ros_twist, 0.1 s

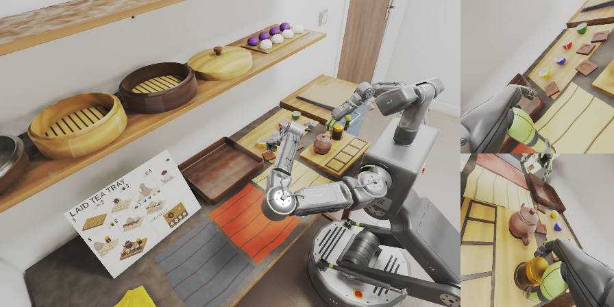R 329 -223 77, 0 1 -100, 67 75 1, 63, tips 15 7 125, 24 85 125, 7 85 125, -10 41 59, -22 40 53. L 420 170 146, 0 1 -100, -94 34 0, 96, tips 15 12 123, 24 -106 124, 7 -106 126, -10 -40 66, -22 -39 59. Base. Camera -74 903 939, 56 -50 -66, -73 -67 -11

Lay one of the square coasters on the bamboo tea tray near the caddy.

right_twist: {linear: {x: -0.008, y: 0.001, z: 0.046}, angular: {x: 0.00, y: 0.00, z: 0.00}}
right_gripper: {position: 0.065}
right_thumb: {thumb_x: 0.000, thumb_y: 0.000, thumb_z: 0.000}
right_index: {index_x: 0.000, index_y: 0.000, index_z: 0.000}
right_middle: {middle_x: 0.000, middle_y: 0.000, middle_z: 0.000}
right_ring: {ring_x: 0.000, ring_y: 0.000, ring_z: 0.000}
right_little: {little_x: 0.000, little_y: 0.000, little_z: 0.000}
left_twist: {linear: {x: 0.000, y: 0.000, z: 0.000}, angular: {x: 0.00, y: 0.00, z: 0.00}}
left_gripper: {position: 0.096}
left_thumb: {thumb_x: 0.000, thumb_y: 0.000, thumb_z: 0.000}
left_index: {index_x: 0.000, index_y: 0.000, index_z: 0.000}
left_middle: {middle_x: 0.000, middle_y: 0.000, middle_z: 0.000}
left_ring: {ring_x: 0.000, ring_y: 0.000, ring_z: 0.000}
left_little: {little_x: 0.000, little_y: 0.000, little_z: 0.000}
cmd_vel: {linear: {x: 0.000, y: 0.000}, angular: {z: 0.00}}
